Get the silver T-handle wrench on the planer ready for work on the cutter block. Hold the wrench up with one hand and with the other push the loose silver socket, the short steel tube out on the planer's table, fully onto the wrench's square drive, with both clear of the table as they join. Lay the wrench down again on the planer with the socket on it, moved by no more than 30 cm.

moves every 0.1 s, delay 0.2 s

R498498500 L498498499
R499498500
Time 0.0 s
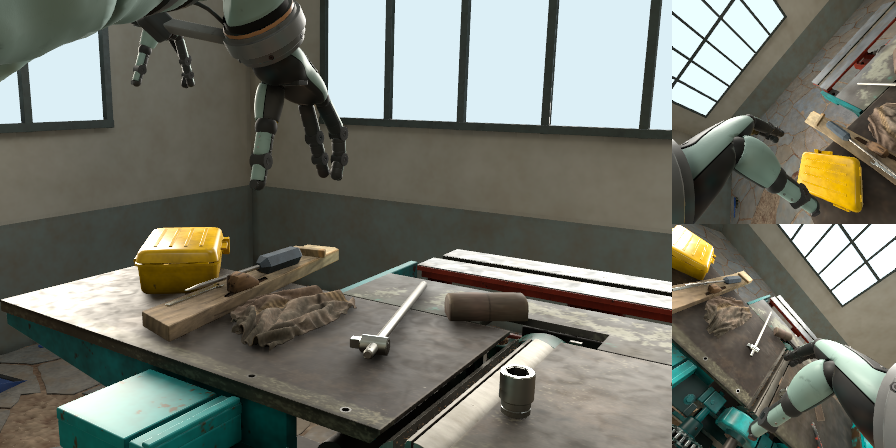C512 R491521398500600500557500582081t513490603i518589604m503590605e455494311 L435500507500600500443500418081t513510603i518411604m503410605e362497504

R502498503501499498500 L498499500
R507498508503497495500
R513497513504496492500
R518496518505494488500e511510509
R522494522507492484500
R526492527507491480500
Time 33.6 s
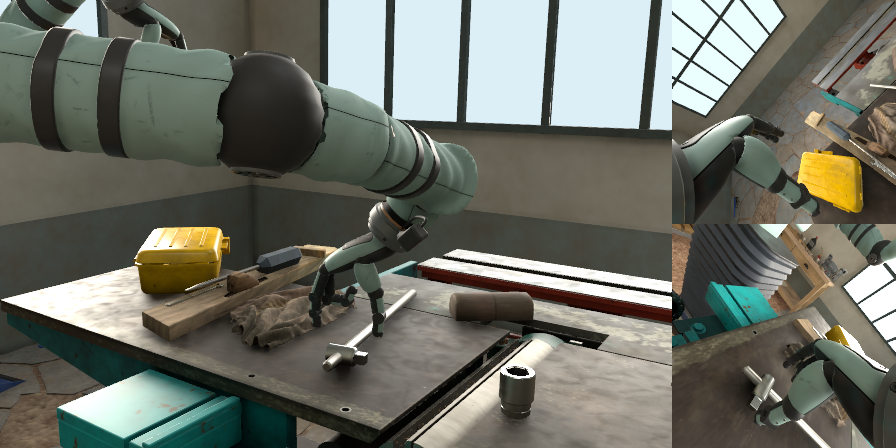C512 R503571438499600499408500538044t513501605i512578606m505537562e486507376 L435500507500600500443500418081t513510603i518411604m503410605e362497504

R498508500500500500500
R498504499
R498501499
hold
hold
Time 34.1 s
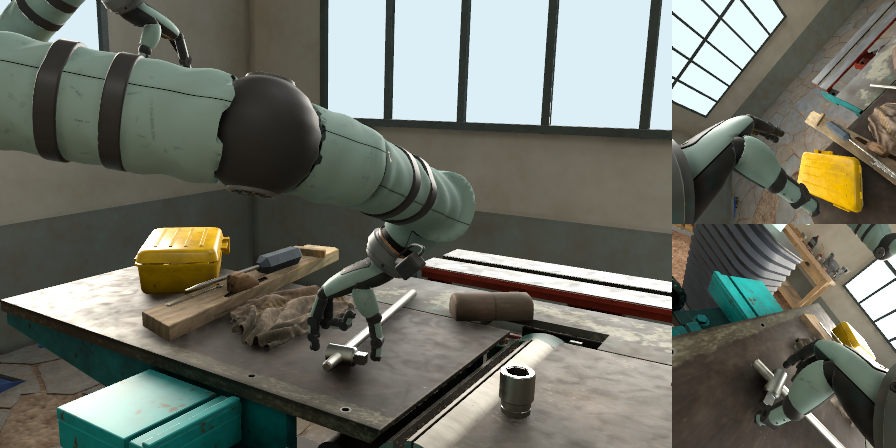C512 R503577438499600499408500538044t513501605i512578606m505537562e485510377 L435500507500600500443500418081t513510603i518411604m503410605e362497504

R498501500t500504500i500496500
R498503500
Rt500504500
Rt500504500i500497500
R499499499499500499500t500501500i500499500
Rt500503500i500496500
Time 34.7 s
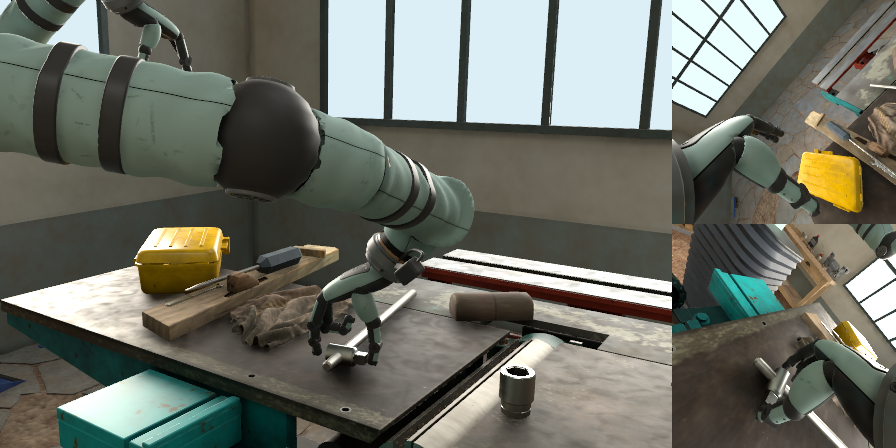C512 R503579438499600499408500538039t513504605i512574606m505537562e485511377 L435500507500600500443500418081t513510603i518411604m503410605e362497504

R498498500500500500500t500503500
Rt500503500i500496500
Rt500498500i500496500
Ri500496500
Ri500495500
Ri500495500
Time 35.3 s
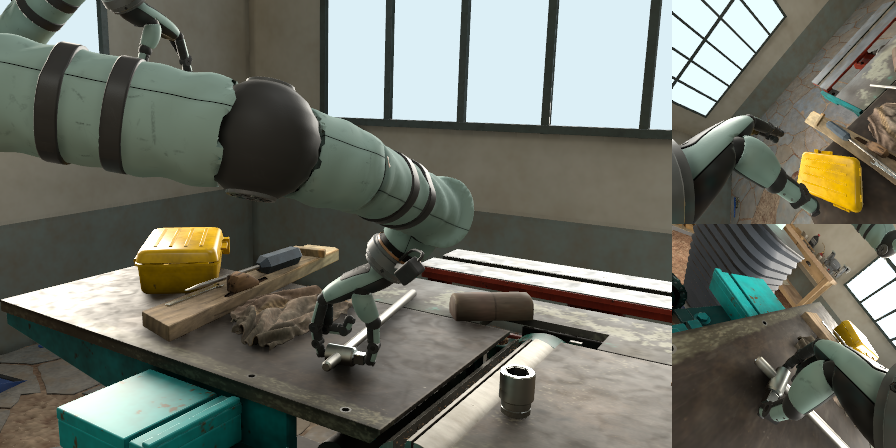C512 R503579438499600498408500538033t513507605i512569606m505537562e485511378 L435500507500600500443500418081t513510603i518411604m503410605e362497504

Rt500501500i500498500
Rt500506500i501494499
Rt501513500i502488498m500500498
Rt501517498i502484496m500500497
hold
Rt501517498i502483496m500500497
hold
Rm500500497
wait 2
R498495499m500500498
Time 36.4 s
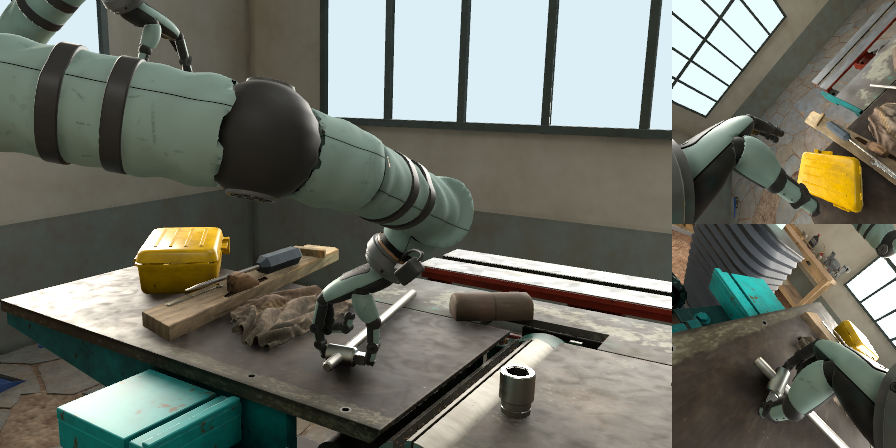C512 R503579438499600498408500538030t513507604i513563605m505537557e485511378 L435500507500600500443500418081t513510603i518411604m503410605e362497504

R498493500
R498488501499500500500
R498482501m500501498
R498475502499501501500
R498470503498501501500
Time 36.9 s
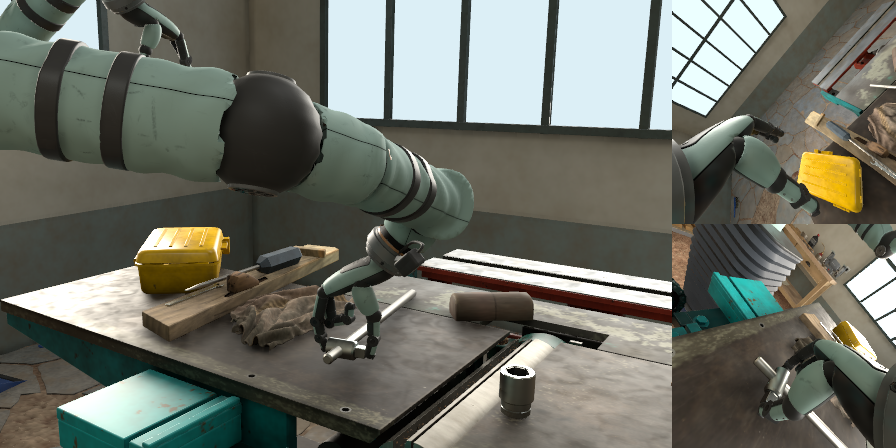C512 R503576438499600497408501539030t513507604i513563605m505537554e485510377 L436500507500600500443500418081t513510603i518411604m503410605e362497504

R497467504497501501500
R496465504497501502500
R497464504497501502500
R497465504497501501500
R496465505497502501500
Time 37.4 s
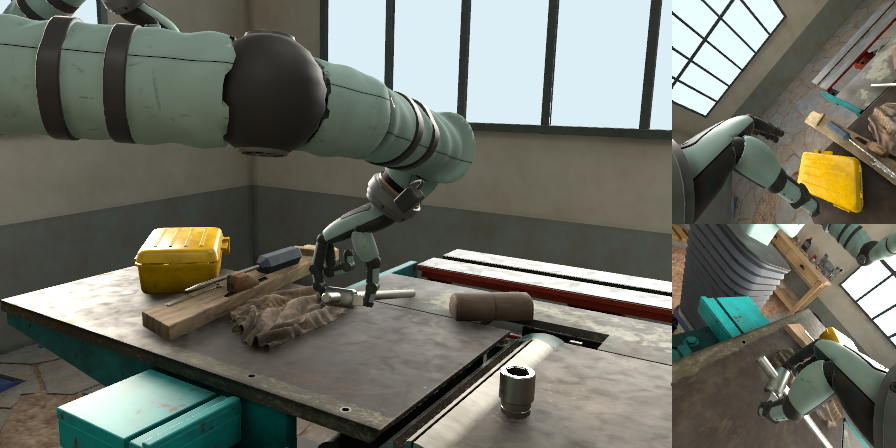C512 R502562440497600493408500540031t513507604i514563605m505538553e486503378 L435500507500600500443500418081t513510603i518411604m503410605e362497504

R496465505497502502500
R496465505497502502500
R495466506497502502500
R495469506497503501500
R496474505497503501500
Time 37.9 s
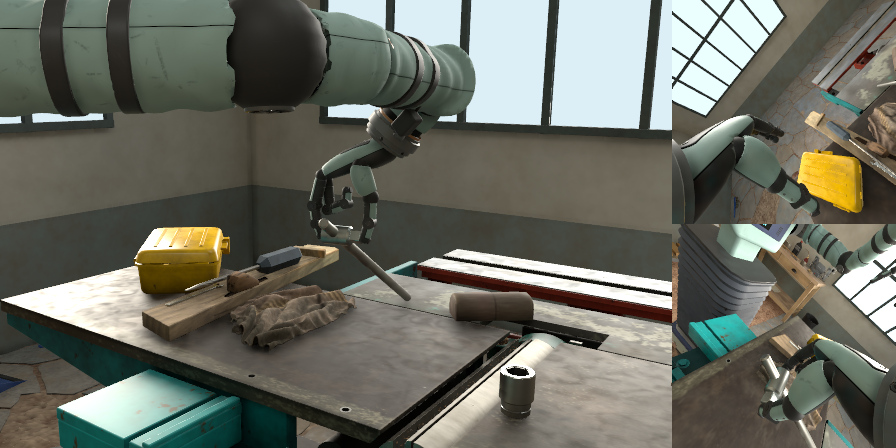C512 R501542443494599487410500543031t513507604i514563605m505538553e486495381 L435500507500600500443500418081t513510603i518411604m503410605e362497504

R496480503
R497487502499501501500
Rt503517498
R497496500
hold
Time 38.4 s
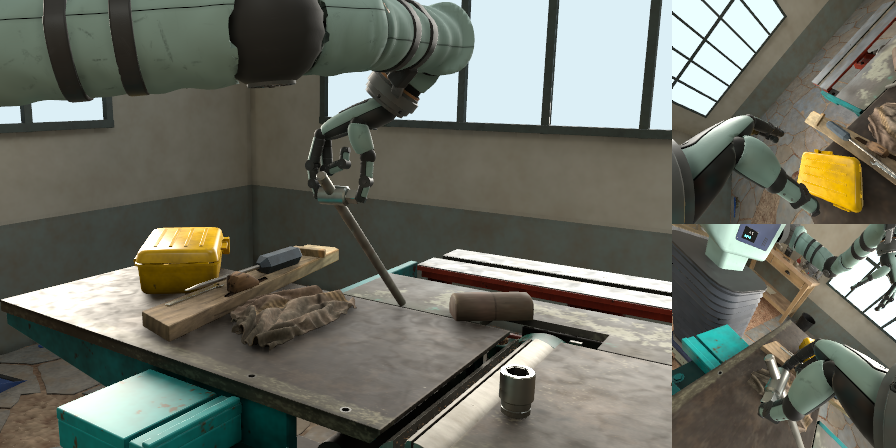C512 R500532445491598483412500547031t513507604i514563605m505538553e486490384 L435500507500600500443500418081t513510603i518411604m503410605e362497504

hold
R498495499 L498499498499499498500
R497491500499500500500 L500499497497497496500e497499502
R497487502498501500500 L502500495495494492500
R497483504498502500500 L503500494494492489500
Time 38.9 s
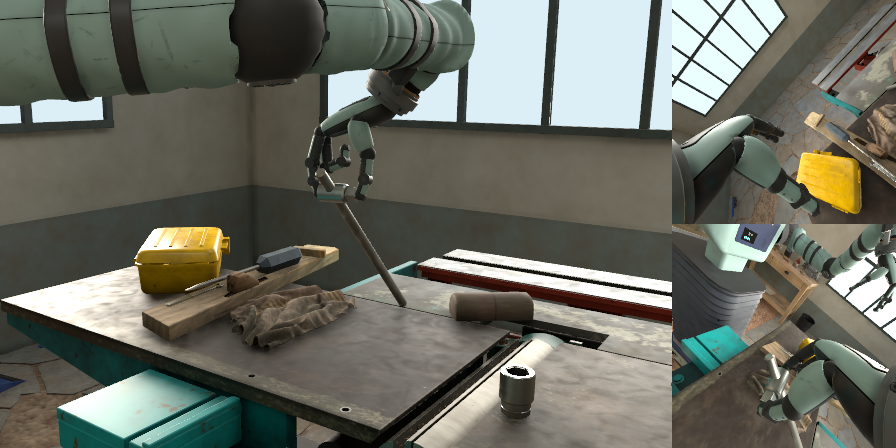C512 R500531445491598483412500547031t514507605i514563605m505538553e485490384 L436500507501600499444500417081t513510603i518411604m503410605e362498504

R496478505498503501500 L503501494493492487500
R496474505497503502500 L504502493493492486500
R496472506496504502500 L505502492493492486500
R496473507495505502500t500517498 L505502492492493486500
R497473507496505502500 L505502492492494485500
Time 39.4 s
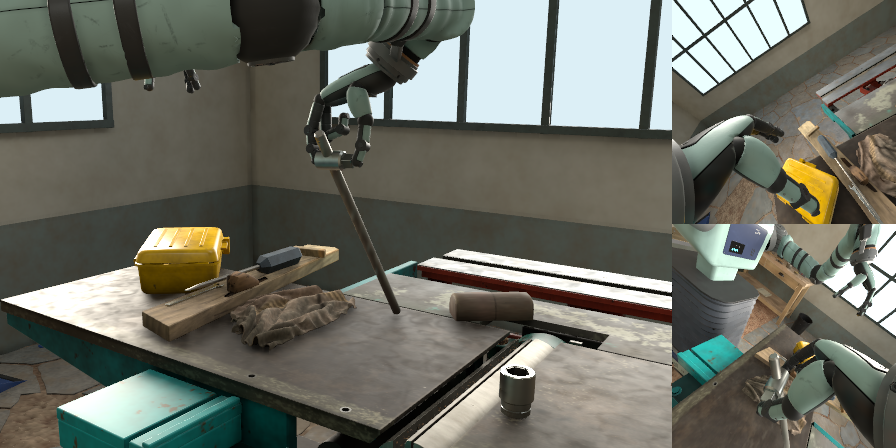C512 R499520448487597479414500551031t515507605i514563605m505538553e484485388 L440501503525596489456500410081t513510603i518411604m503410605e360501505

R496474506496505502500 L505502492493494485500
R495476504497506502500 L505503492494494485500
R493477503498506502500 L505503491494495484500
R491479503499506501500 L505503491493497484500
R490480504499506500500 L506503491493498484500
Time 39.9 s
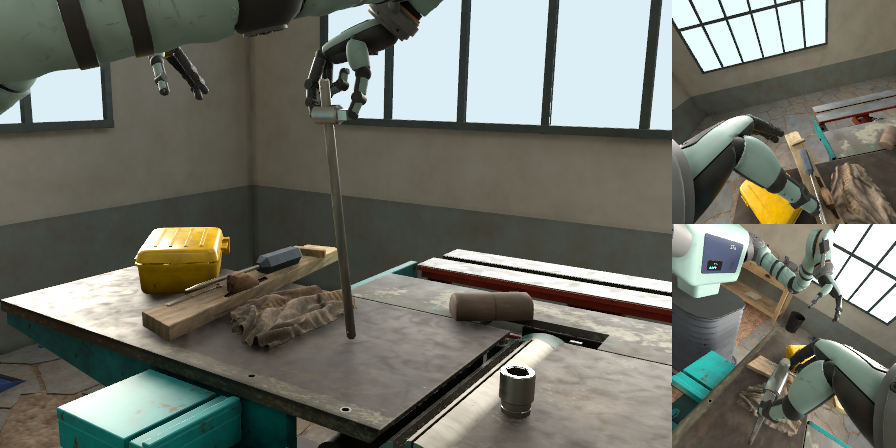C512 R498507452480594473420500560030t514508604i513563605m505538553e482479396 L445503499552583481467499406081t513510603i518411604m503410605e358511505

R488482505499506500500 L506503491494498483500
R486484506500506501500 L506504492494499483500
R485485507500506501500 L507504492494500483500
R484486508500506501500 L507504491494501483500
R483488508500505501500 L507504491494503483500
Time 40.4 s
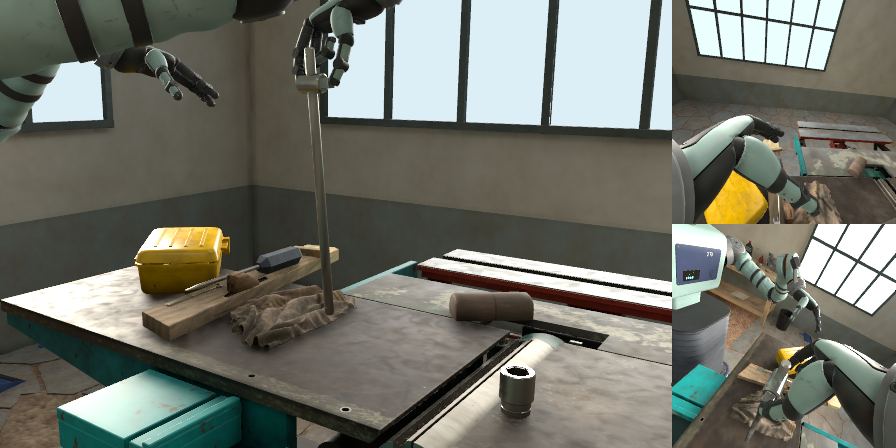C512 R493498455476594474427500568030t513508604i513563605m505538553e481476395 L450505494576560474470496405081t513510603i518411604m503410605e355524502

R482490508500506500500 L507504491494504483500
R481492508500506500500 L507504491494505484500
R483493508500506501500 L508505491494506484500e491518493
R485495507500505501500 L508505492495507484500
R487496506500504501500 L508504493495508485500
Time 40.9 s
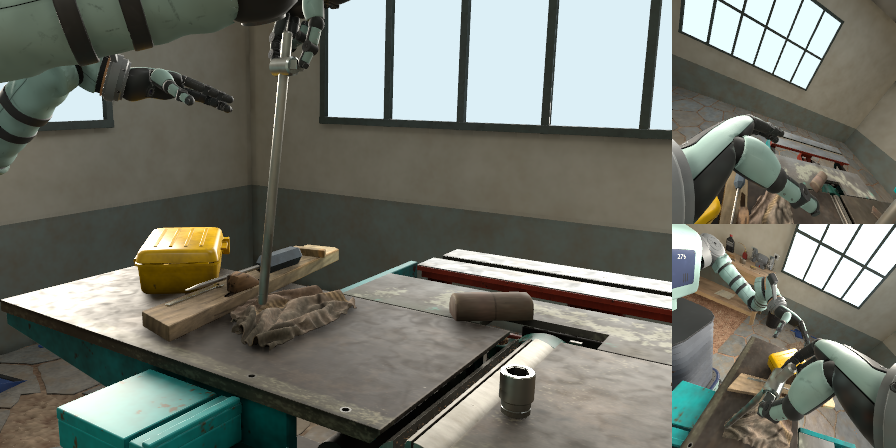C512 R485494459474593476434501575031t513508604i513563605m505538553e482477393 L455507489587534464463496407081t513510603i518411604m503410605e351537497

R491496504500503501500 L508504493495508486500
R494497502500502500500 L507504493495508487500
L505502494496507490500
L502500496498505494500
L500499498499502497500
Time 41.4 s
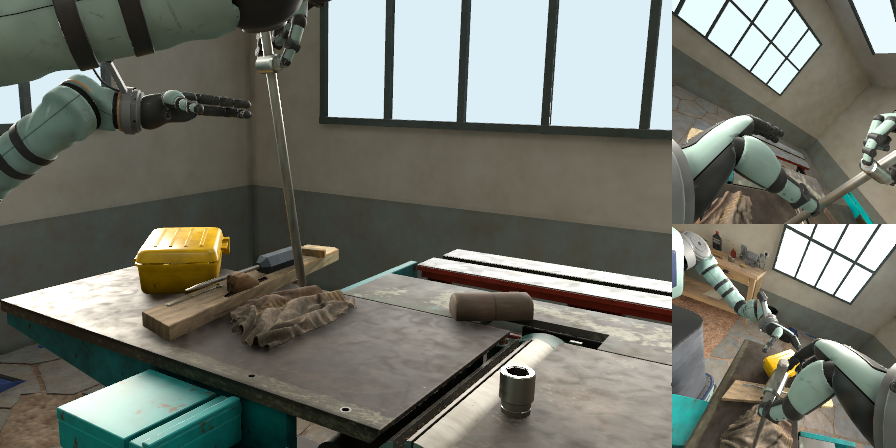C512 R480493463471593477440500580031t513508604i513563605m505538553e482478393 L460509485586506449449499414081t513510603i518411604m503410605e348545493

hold
hold
hold
hold
R497497500 L497497499
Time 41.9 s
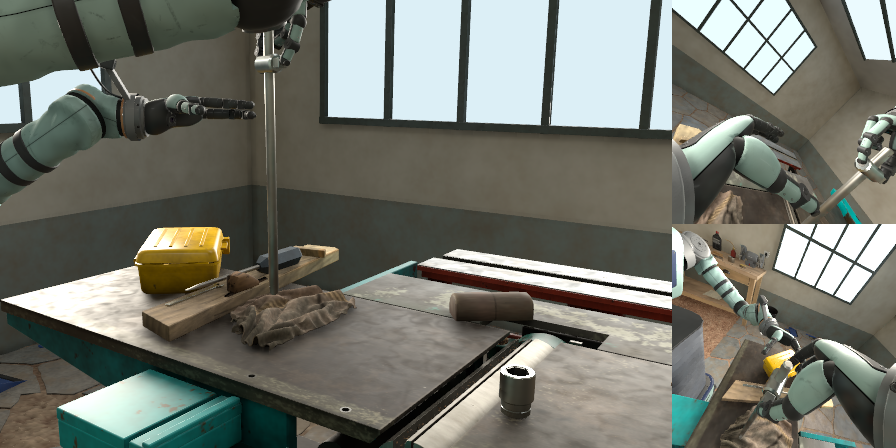C512 R480493463471593477440500580031t513508604i513563605m505538553e482478393 L462510484584500446446500416081t513510603i518411604m503410605e347546493

L496496498
L497497499
hold
hold
hold
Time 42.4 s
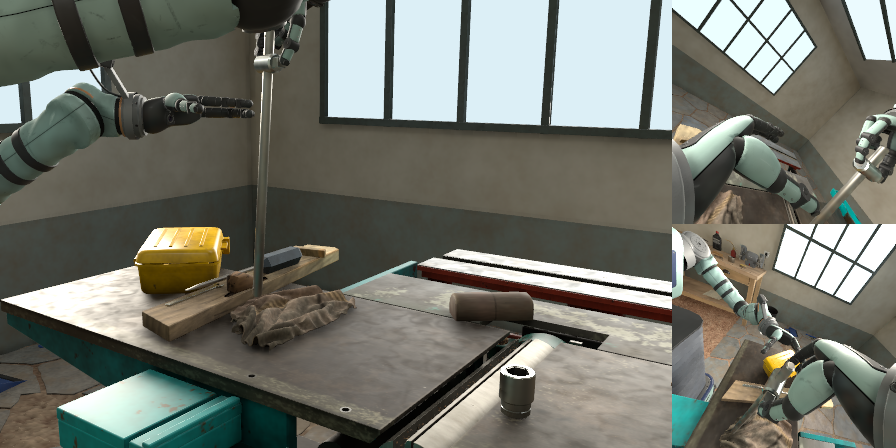C512 R480493463471593477440500580031t513508604i513563605m505538553e482478393 L461509484584500446446500416081t513510603i518411604m503410605e347546493

Lt508496501i500497499m500499500
Lt533475500i501490495m500490498
Lt549450488i503477486m500480495
Lt539430470i504473480m500469486
Lt505426460m500473484
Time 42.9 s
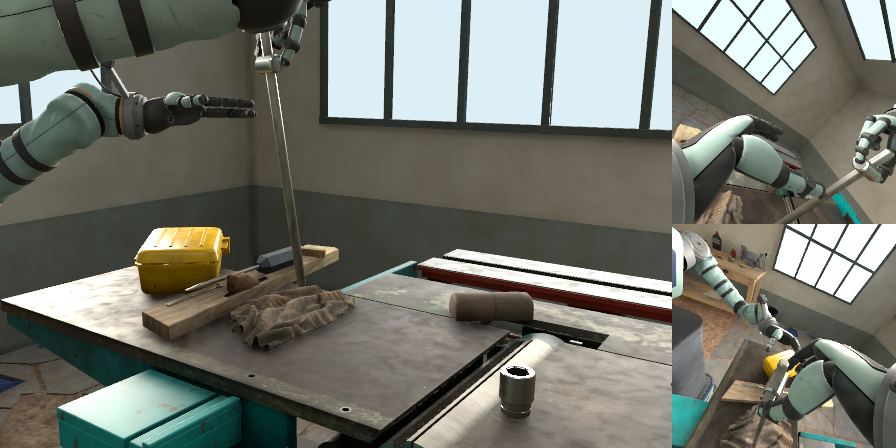C512 R480493463471593477440500580031t513508604i513563605m505538553e482478393 L461509484584500446446500416080t535497605i518405602m503404604e347546493

Lt485448469i502490491m500486490
Lt485476485i501496495m500493494
Lt491493497i500501500m500498498
Li499518510m500510507
Lt500502502i498537510m501533513
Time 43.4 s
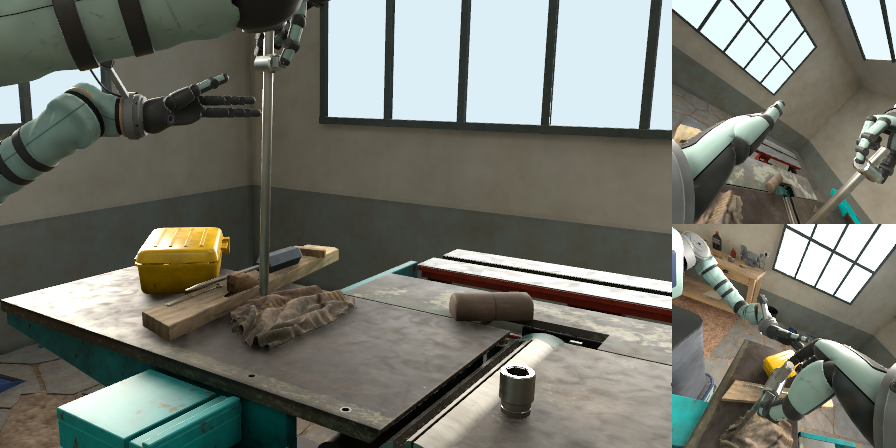C512 R480493463471593477440500580031t513508604i513563605m505538553e482478393 L461509484584500446446500416025t553416563i522382585m503373588e347546493

Lt501503503i498543501m501547506
Lt504504503m501540498
Lm500521495
Lt502502501i500505497m500508497
Lm500504497
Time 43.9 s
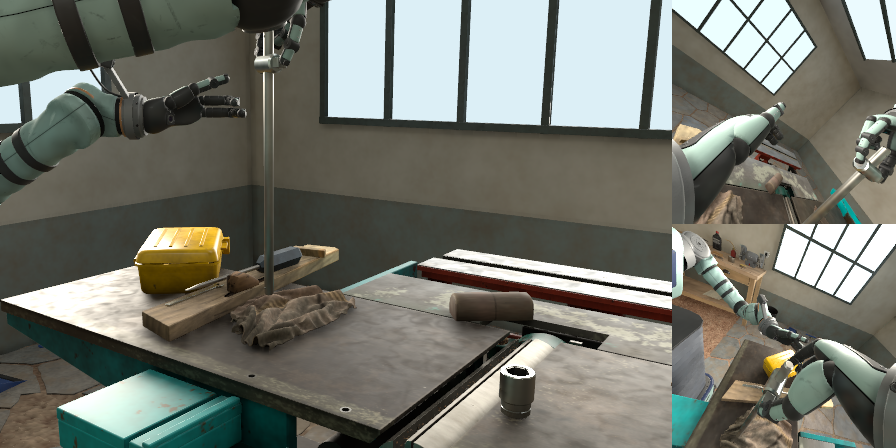C512 R480493463471593477440500580031t513508604i513563605m505538553e482478393 L461509484584500446446500416000t553418566i519429591m504423597e347546493

hold
L502498494
L507498487499500501500
L514499478497500503500e517494492
L520499470496500504500e523490490
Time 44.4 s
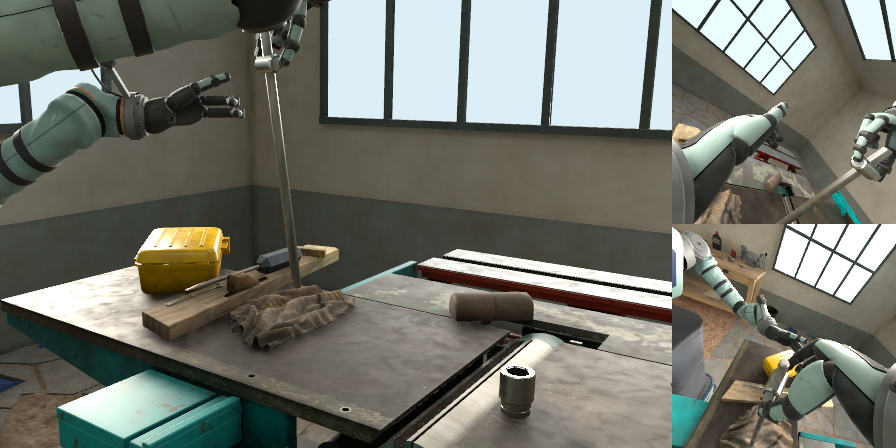C512 R480493463471593477440500580031t513508604i513563605m505538553e482478393 L462509483584500446446500416000t554420567i520433588m504429593e348546492

L522499468496499504500e526493483
L522500470497499503500
L521499475498499502500e523492483
L519498479e519487491
L514498482e515486496
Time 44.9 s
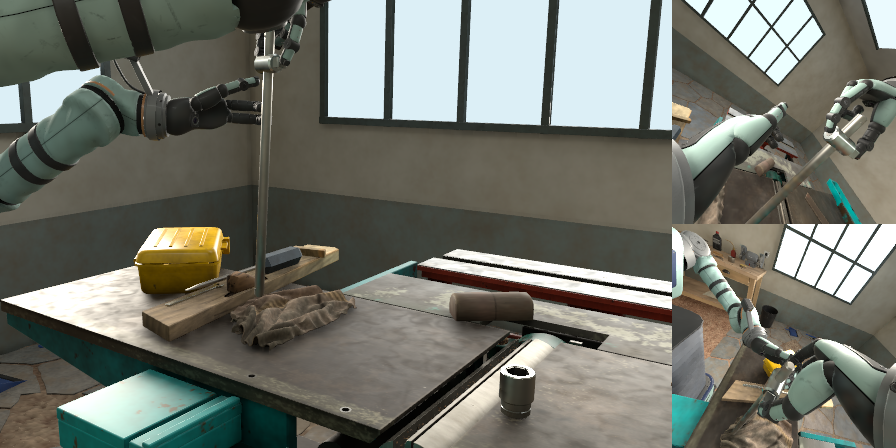C512 R480493463471593477440500580031t513508604i513563605m505538553e482478393 L473510468584502446446491416000t554420567i520433588m504429593e360543484

L509497483e511487498
L502497483e507490500
L495497483e503494502
L493496485e501496503
L494497489i500502499m500503499e501496503
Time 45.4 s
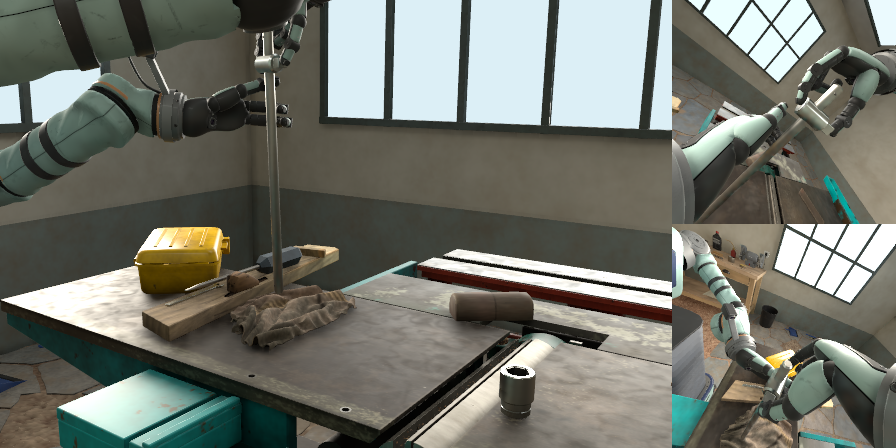C512 R480493463471593477440500580031t513508604i513563605m505538553e482478393 L481510457585502447447490416000t554420567i520433588m504429593e367537481

L496498494i499511494m500512494e501495503
L498498498i500500499m500512494e501494505
L499498499m500511493
L500498501m500509492
R498497499 L500498501i500498501m500508491
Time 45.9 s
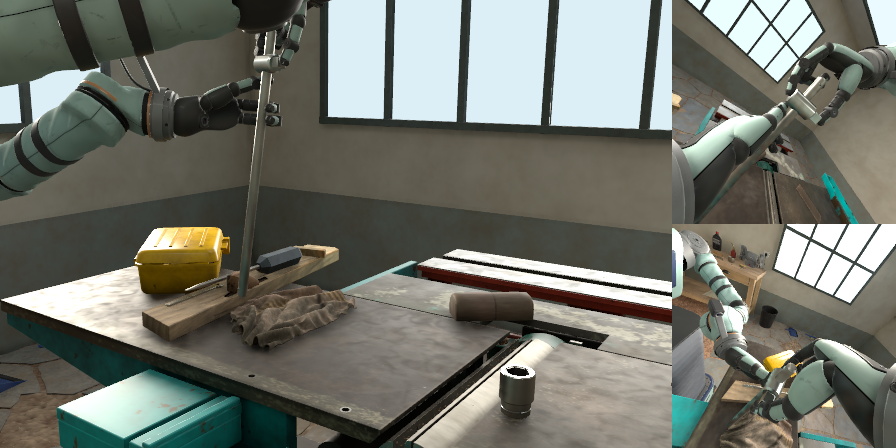C512 R480493463471593477440500580031t514508604i514563605m505538553e482478393 L480510453585502447447490416000t554420567i519437586m504441587e368535482

L500498500i500505497m500502498
L500498500t498499500i500506496m500502497
L500498501t497499500i500507496m500503496
L500498501t496498500i500507496
Rt503517498 L500499501t496498499i499507495m500504494
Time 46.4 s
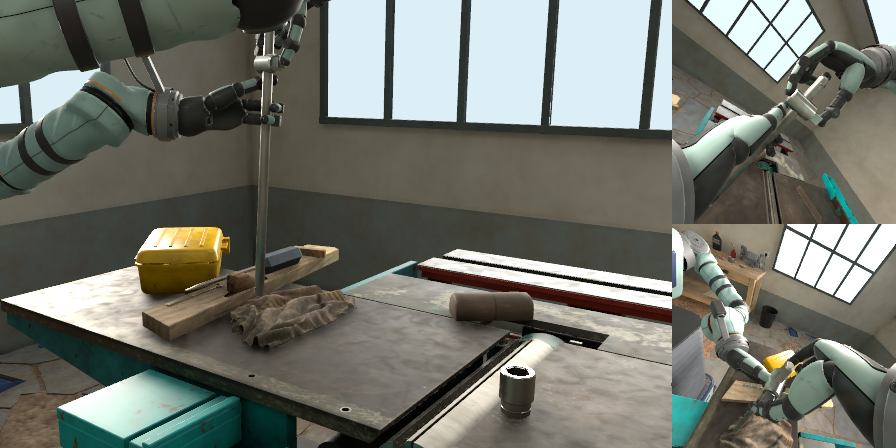C512 R480493463471593478440500580031t514508604i514563605m505538553e482478393 L481510453585502447447490416000t554419567i519438584m504448580e368534482

L500499500t496498499i499507495m500504494
L500498500i500505496m500503495
L500498501t497499500i500504496m500503495
L500498501i500504496m500502495e502492504
L501498501i500504496m500502495
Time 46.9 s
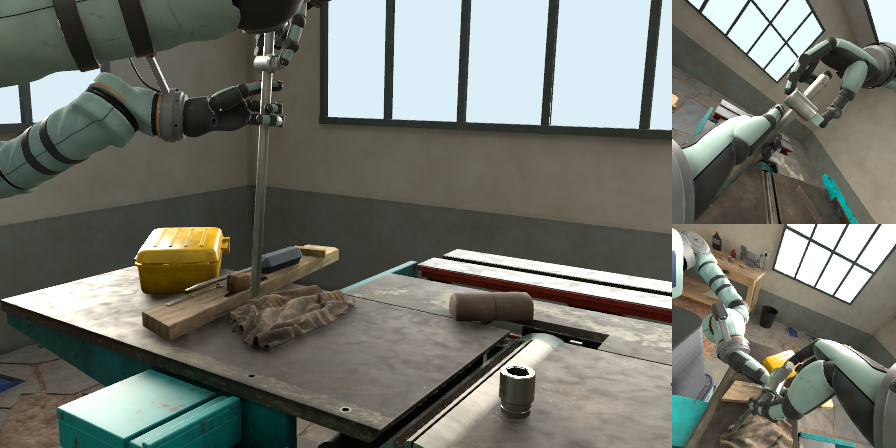C512 R480493463471593478440500580031t515508605i514563605m505538553e482478393 L482510454585502447447490416000t548417566i519448578m504454571e369534482

Rt500517498 Li500504496m500502495
L500499501i500503495m500501495
L500498501i500503495m500501495
L500498500i500503495m500501495
L500498500i500502495m500501495
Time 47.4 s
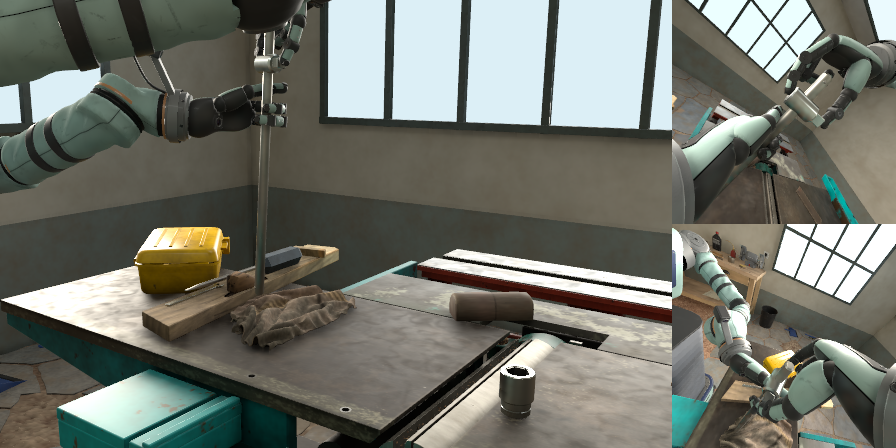C512 R480493463471593478440500580030t514508604i514563605m505538553e482478393 L484510455585502447447490416000t546416566i519454571m504457563e370532483

L500498501t503501500i500502495m500500496
Lt505502501i500502496m500500496
L499498500t507504501i500501496m500500496
Li500501497m500500498
Li500501496m500500497
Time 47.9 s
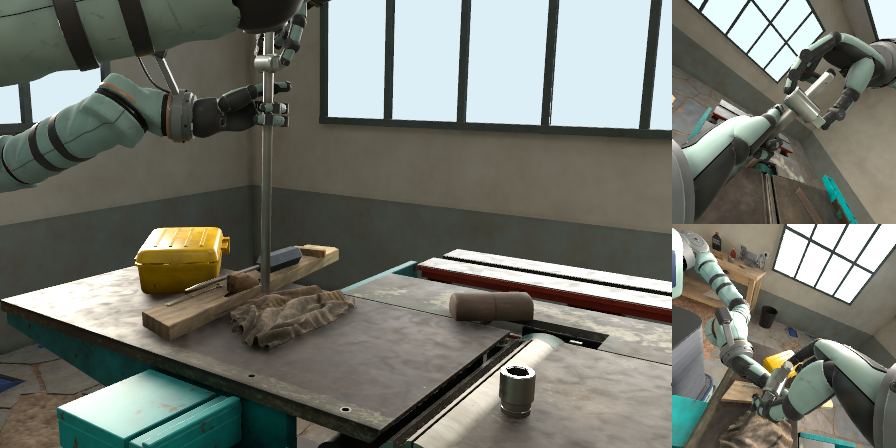C512 R480493463471593478440500580030t513508604i514563605m505538553e482478393 L485510455585502447447490416000t549417566i519458565m504457557e370531483

Li500501496
Li500501495m500499496
Li500501496m500499496
Li500500496m500499496
Li500500496m500499496
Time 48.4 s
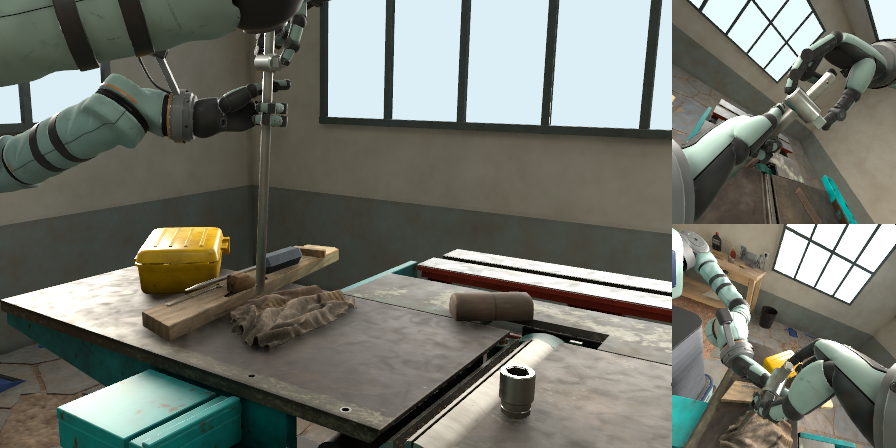C512 R480493463470593478440500580031t513508604i514563605m505538553e482478393 L485510455585502447447489416000t551418565i519460559m504458554e370531482

R497499499t502515498i500485497 Li500500496m500499496
Rt501507500i500493499 Li501500496m500499496
R498498499t499500500i501500500 Li501500496m500499496
Rt499499500i501501500 Li500500496m500499496
Rt500499500i501502500 Li500499496m500499496
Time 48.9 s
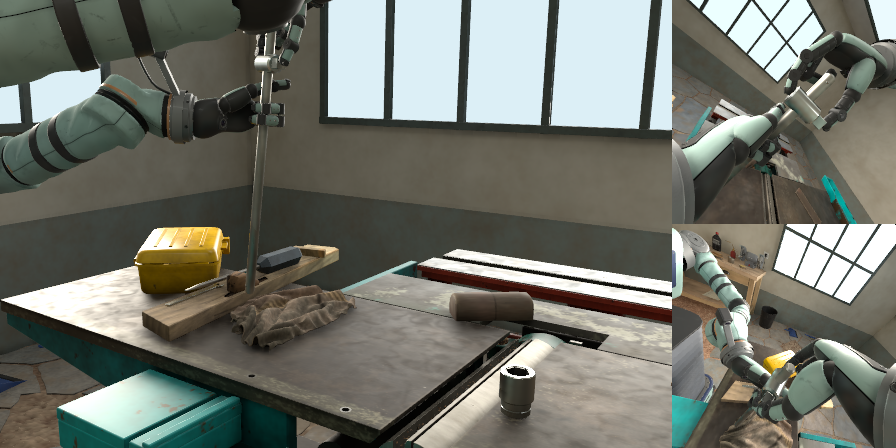C512 R480493463470593478440500580032t514506605i513563605m505538553e482479393 L485510455585501447447489416000t552418565i519461555m504459551e370531482

Rt500499500i501502500 Li500499496m500499496
Rt499497500i500504500 L498498499i500499496m500498496
Rt499492499i500512500m500499504 Li500499496m500498496
Rt499490499i499514500m500500505 Lm500498496
Rt499495500m500500506 Li501498498
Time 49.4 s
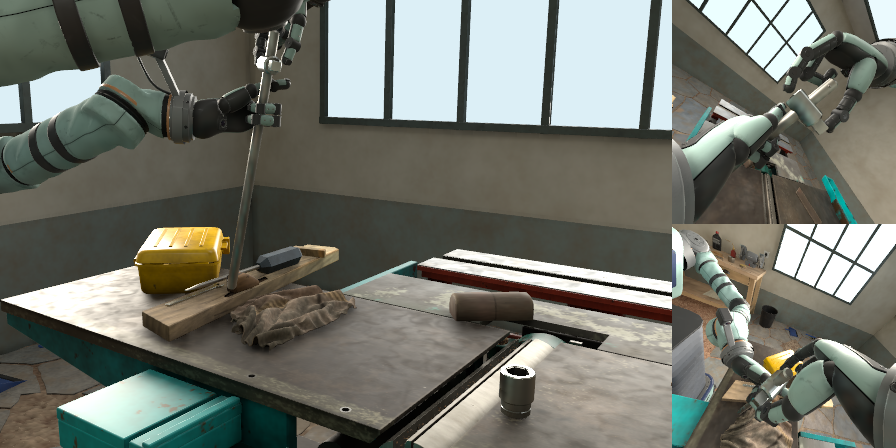C512 R480493463471593478440500580037t514503605i514566605m505538553e482478393 L485510455585502447447490416000t553419566i519461550m504461547e370531482

Rt499500501m500500505 Lt501500501
Rt500503501m500499504
Li500498499
R498496500m500500502
R500492501
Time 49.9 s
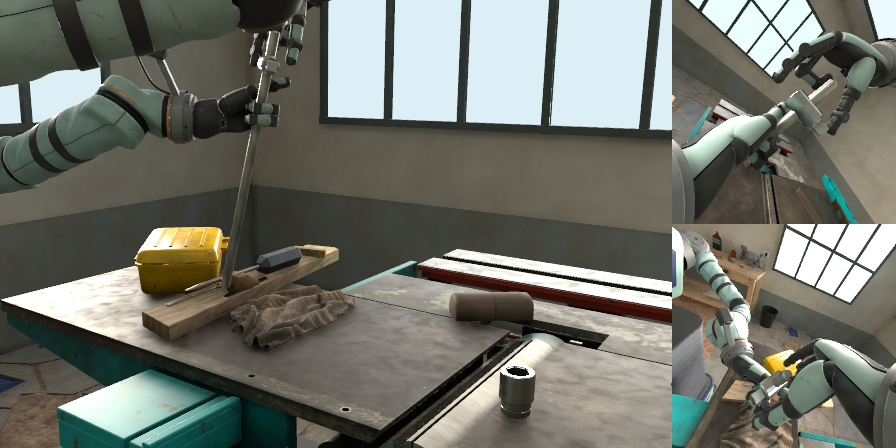C512 R480493463471593477440500580049t512497605i513580605m505537561e482478393 L485510455585502447447490416000t555420567i520461547m504462545e370531482

R502485503
R504478505
R506473504
R508470501
R512473491
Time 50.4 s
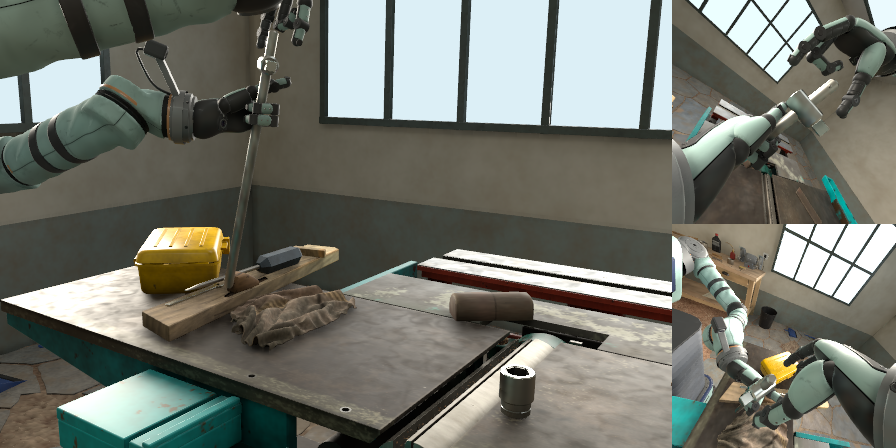C512 R483486464471593477439500580048t513498605i513580605m505537562e480474397 L485510455585502447447490416000t555419567i519462547m504462545e370531482

R517479479
R520488468500499498500
R520496462501496496500
R518505464502491492500
R515514469503486487500
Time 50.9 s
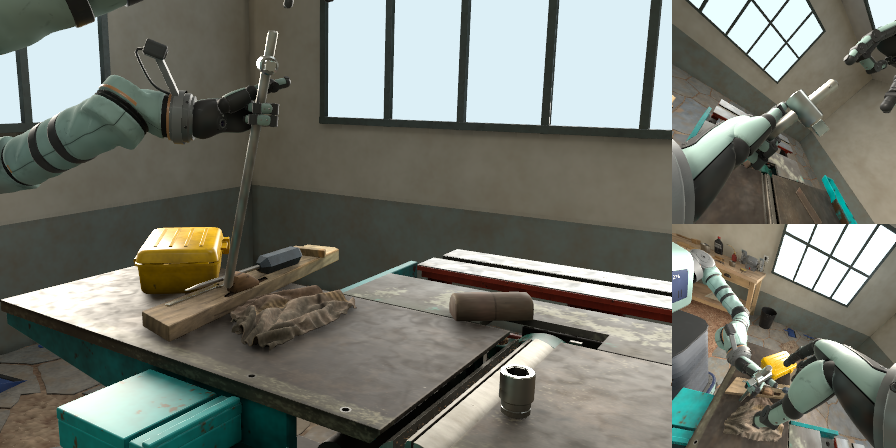C512 R493476455472593478439500579048t513498605i513580605m505537562e475464401 L485510455585502447447490416000t555419567i519462547m504462545e370531482

R513519473503482485500
R512521475503480485500
R511521476502478486500
R511521477501478486500
R511521479501477487500
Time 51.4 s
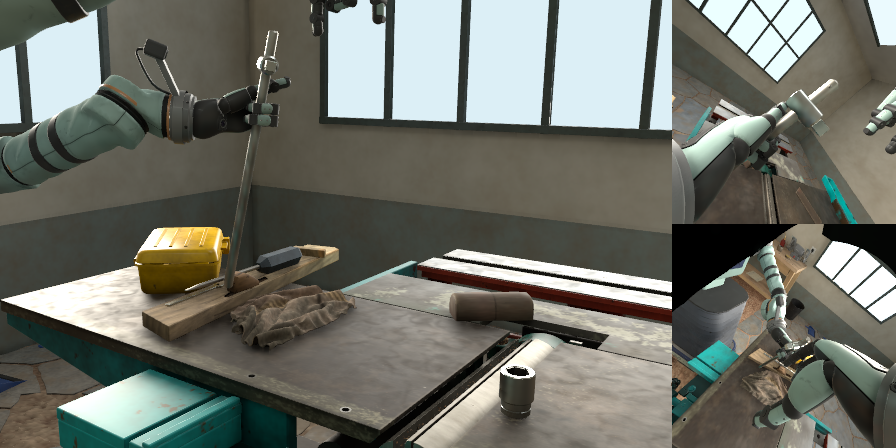C512 R504485439502598480419513557048t513498605i513580605m505537562e478464387 L485510455585502447447490416000t555419567i519462547m504462545e370531482

R512521480501476489500
R512520481500476490500
R512520482499476490500
R511520483498476491500
R511519483498476493500
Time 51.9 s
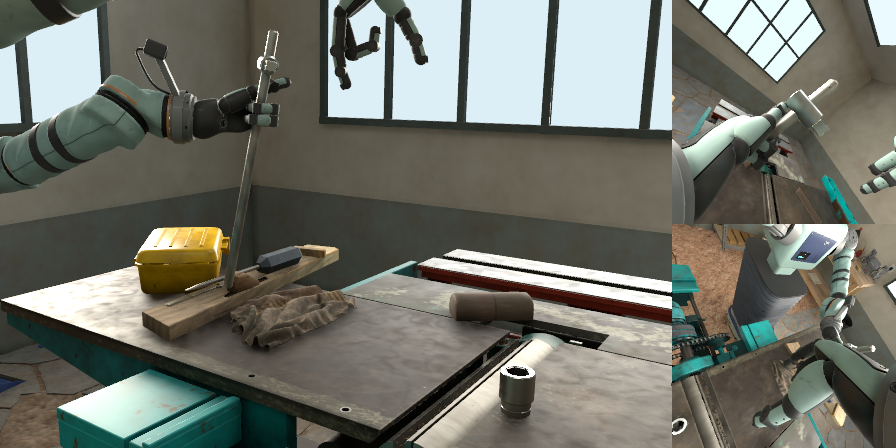C512 R512498428531595490407532517048t513498605i513580605m505537562e480466376 L485510455585502447447490416000t555419567i519462547m504462545e370531482

R512519484497475494500
R512519485496475494500
R512518486496475495500
R511518487496475496500
R511518488495475497500
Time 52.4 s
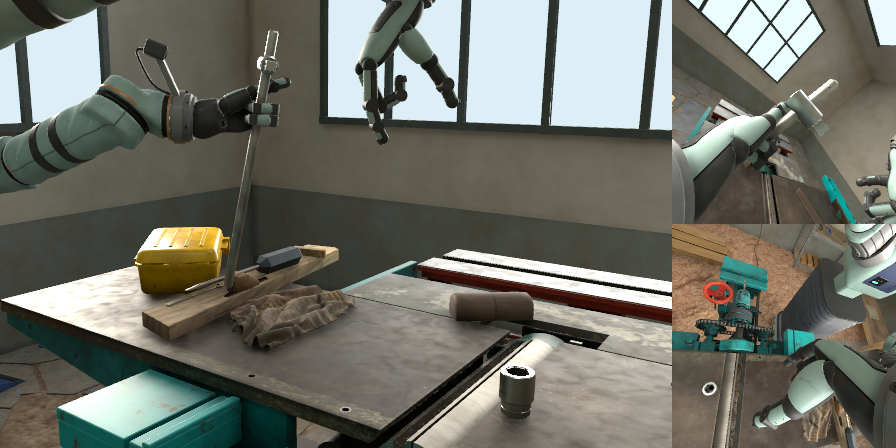C512 R521510420544590504415543471048t513498605i513580605m505537562e480468369 L485510455585502447447490416000t555419567i519462547m504462545e370531482

R511518489494475498500
R511518490494475499500
R512517490494475500500
R512517491493475500500
R511517492493475501500
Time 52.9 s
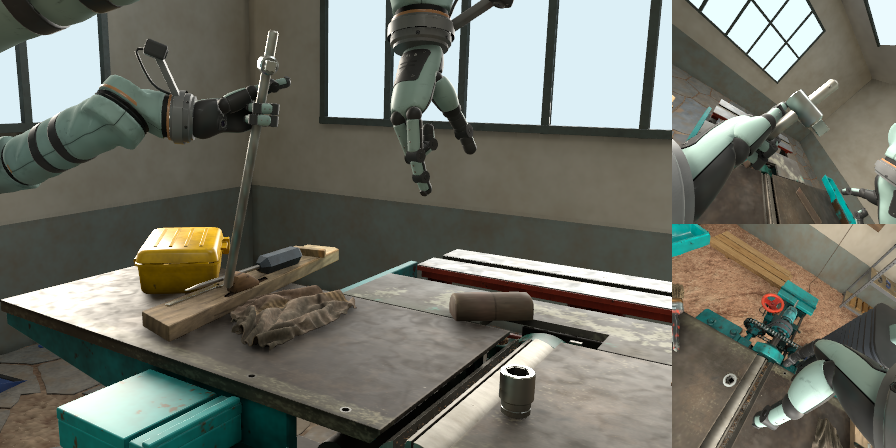C512 R528521414542589517441541430048t513498605i513580605m505537562e481470366 L485510455585502447447490416000t555419567i519462547m504462545e370531482

R511516493492475502500
R511516493492476502500
R511516494492476502500
R511516495491476503500
R510516496491476504500
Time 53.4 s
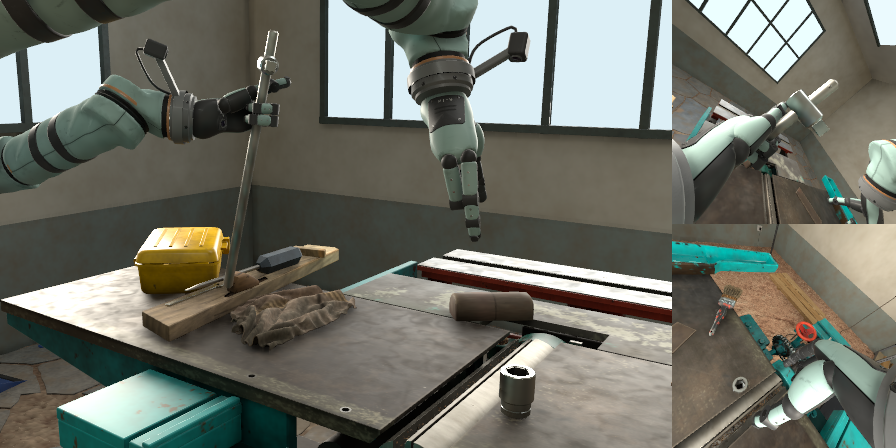C512 R535532411529594520480527406048t513498605i513580605m505537562e482473367 L485510455585502447447490416000t555419567i519462547m504462545e370531482

R510516497491477505500
R511515498491477505500
R511515498490477505500
R509515499490478505500
R508514500491479505500
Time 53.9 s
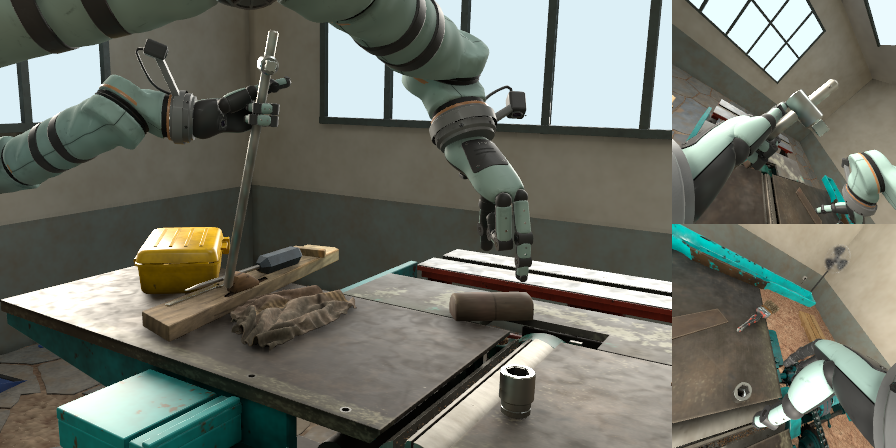C512 R542543409511599512523509403048t513498605i513580605m505537562e483476372 L485510455585502447447490416000t555419567i519462547m504462545e370531482

R507511499493483505500
R504507499495489503500
R501502500497494501500
hold
hold
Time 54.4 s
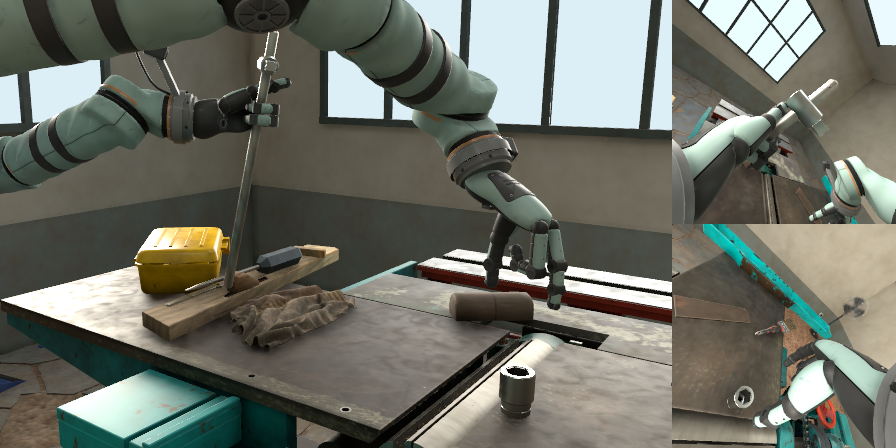C512 R546550408500600500551500414048t513498605i513580605m505537562e484480377 L485510455585502447447490416000t555419567i519462547m504462545e370531482

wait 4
R498497500
hold
hold
hold
Ri500501500m500500501
Rt500497500i501504500m499502513
Rt500494499i503506500m498514531
Rt500493499i504507499m498540539
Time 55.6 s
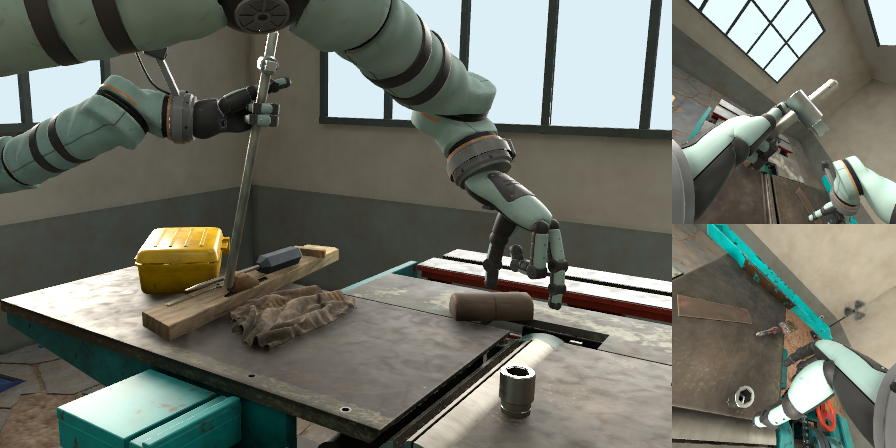C512 R546550408500600499552499415049t513498605i513581605m505537564e484480377 L485510455585502447447490416000t555419567i519462547m504462545e370531482

Rt500494498m499549527
Rm500534510
Rm500519501
Rt500499500i501502499m500508500
hold
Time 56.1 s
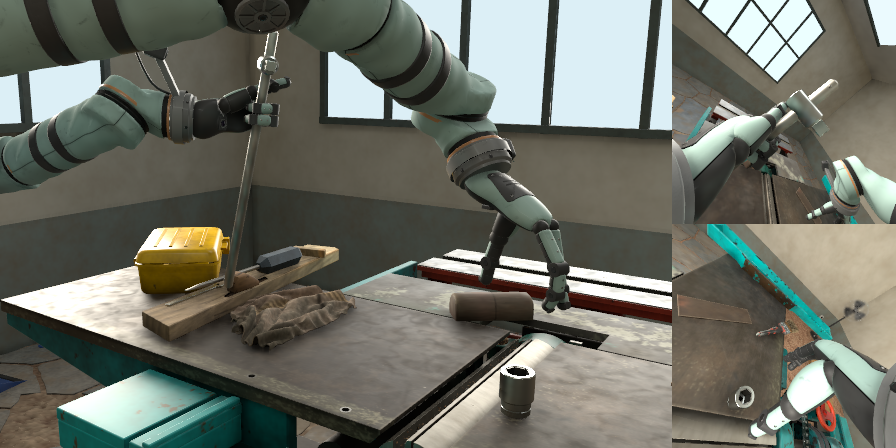C512 R546550408500600499552499415081t513490603i517587605m503584605e484480377 L485510455585502447447490416000t555419567i519462547m504462545e370531482

hold
hold
R498503499t500505501i500497500m500496500
R499510500t500510501i500492500m500490500
R500518500501500500500t500512501i500491500m500488500
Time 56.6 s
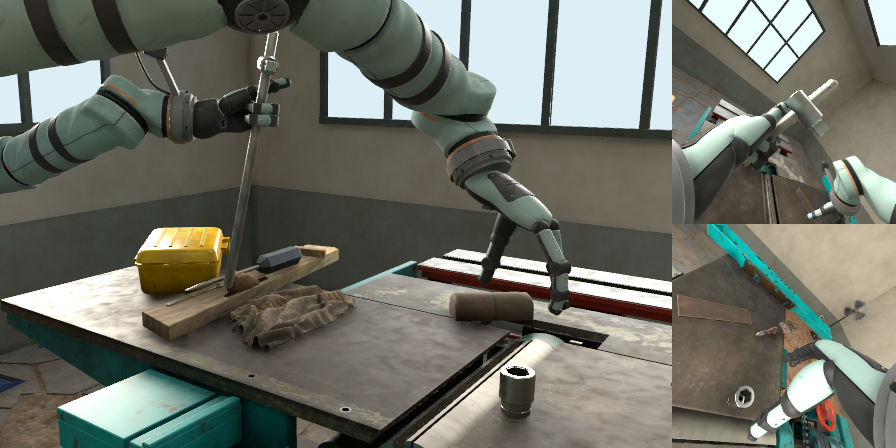C512 R546550408500600499552499415081t513489603i518585605m503589605e484480377 L485510455585502447447490416000t555419567i519462547m504462545e370531482

R500525500t500506501m500490500
R499527500t500505500i500500499m500495500
R499525500m500499500
R499520500t500515500i500493500m500497500
R499516499t500502500i500498500m500499500
